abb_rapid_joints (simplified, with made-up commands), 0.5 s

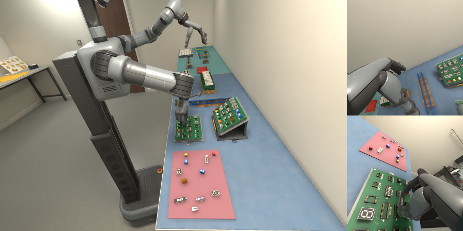R joints 65 33 -91 103 88 -101 -144, 389 -90 915, -1 0 -100, -64 -77 1, 16, tips 16 23 124, 25 66 125, 6 44 70, -13 41 63. L joints 74 60 -45 123 65 -98 71, 551 95 1322, 0 0 -100, -100 0 0, 96, tips 17 13 122, 29 -106 123, 6 -107 125, -18 -107 121. Torso joints 803. Base. Camera 221 -877 1509, 11 82 -56, 97 -22 -12
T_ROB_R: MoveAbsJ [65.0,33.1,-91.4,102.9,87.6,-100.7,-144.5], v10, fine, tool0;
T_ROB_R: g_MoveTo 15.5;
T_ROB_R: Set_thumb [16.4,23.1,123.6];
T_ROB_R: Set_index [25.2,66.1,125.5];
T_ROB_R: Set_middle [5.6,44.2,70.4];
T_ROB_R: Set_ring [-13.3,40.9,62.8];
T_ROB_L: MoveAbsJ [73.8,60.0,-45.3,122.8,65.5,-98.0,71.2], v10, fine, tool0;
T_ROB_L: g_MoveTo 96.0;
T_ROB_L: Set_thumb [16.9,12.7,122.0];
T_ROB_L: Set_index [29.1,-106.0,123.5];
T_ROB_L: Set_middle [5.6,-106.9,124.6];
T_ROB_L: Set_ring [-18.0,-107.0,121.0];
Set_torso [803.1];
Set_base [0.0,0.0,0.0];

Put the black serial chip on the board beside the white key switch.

T_ROB_R: MoveAbsJ [67.8,27.8,-97.0,100.4,84.3,-98.6,-150.5], v50, fine, tool0;
T_ROB_R: g_MoveTo 0.8;
T_ROB_R: Set_thumb [17.5,28.2,122.9];
T_ROB_R: Set_index [25.3,61.1,124.4];
T_ROB_R: Set_middle [5.6,44.2,70.3];
T_ROB_R: Set_ring [-13.2,41.0,62.8];
T_ROB_L: MoveAbsJ [73.8,60.0,-45.3,122.9,65.5,-97.9,71.2], v10, fine, tool0;
